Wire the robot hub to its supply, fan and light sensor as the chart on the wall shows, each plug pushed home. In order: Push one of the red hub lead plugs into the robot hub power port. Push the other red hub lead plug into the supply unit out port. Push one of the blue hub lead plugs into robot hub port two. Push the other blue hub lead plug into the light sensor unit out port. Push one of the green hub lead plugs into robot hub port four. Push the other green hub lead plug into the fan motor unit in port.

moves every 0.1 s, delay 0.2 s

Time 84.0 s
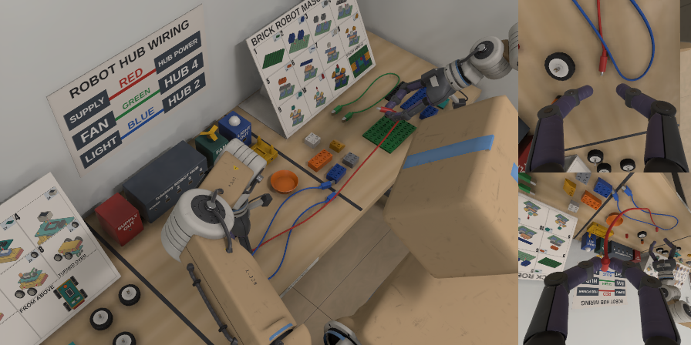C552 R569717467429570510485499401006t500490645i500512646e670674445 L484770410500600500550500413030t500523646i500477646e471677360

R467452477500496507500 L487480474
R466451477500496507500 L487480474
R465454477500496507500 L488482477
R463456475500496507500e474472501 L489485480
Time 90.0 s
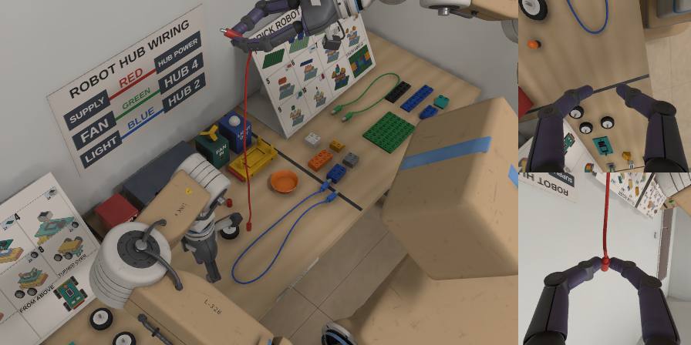C552 R491632420407536494506500400006t500490645i500512646e609629429 L470752387500600500550500413030t500523646i500477646e456663338

B506528513
B510541520
B512551525
R498499498 B513557527
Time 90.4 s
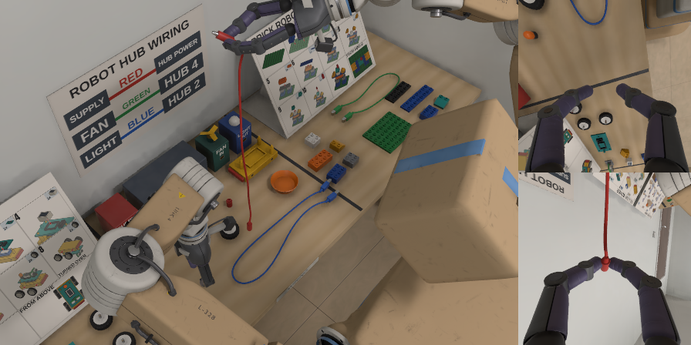C552 R483632415407536491509499400006t500490645i500512646e595629425 L462751381499600499552500415030t500523646i500477646e446663329

B513558528
B512554527
B510547523
B508536517
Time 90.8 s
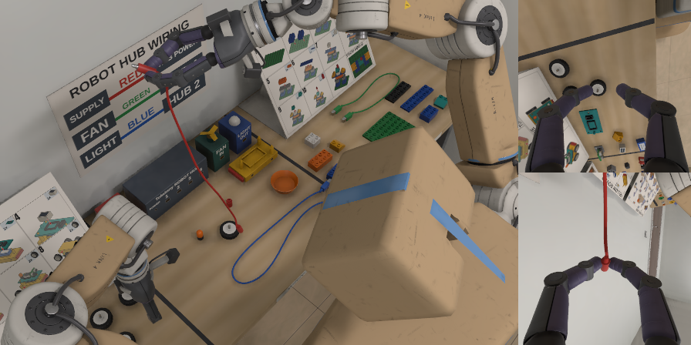C552 R454632396408536484517500401006t500490645i500512646e567629416 L437752361500600500559500419030t500523646i500477646e426663309

B505521510
hold
hold
hold
